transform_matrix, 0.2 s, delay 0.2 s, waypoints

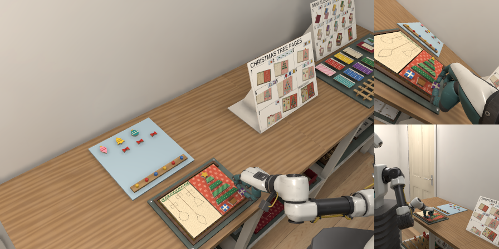R 276 -368 43, 14 -13 -98, 72 -66 19, 7, tips 17 31 107, 18 61 108, 7 45 63, -10 43 56, -22 42 51. Base. Camera 502 309 1008, -1 -71 -71, -99 -7 9
matrix: 0.678 0.722 0.141 0.276 0.735 -0.664 -0.134 -0.368 -0.003 0.195 -0.981 0.043; gripper: 0.007; thumb: 0.017 0.031 0.107; index: 0.018 0.061 0.108; middle: 0.007 0.045 0.063; ring: -0.010 0.043 0.056; little: -0.022 0.042 0.051
base: 0.000 0.000 0.000

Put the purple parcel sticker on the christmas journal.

matrix: 0.683 0.716 0.146 0.277 0.730 -0.671 -0.130 -0.369 0.005 0.195 -0.981 0.036; gripper: 0.000; thumb: 0.017 0.036 0.103; index: 0.019 0.054 0.105; middle: 0.007 0.044 0.063
base: 0.000 0.000 -0.001
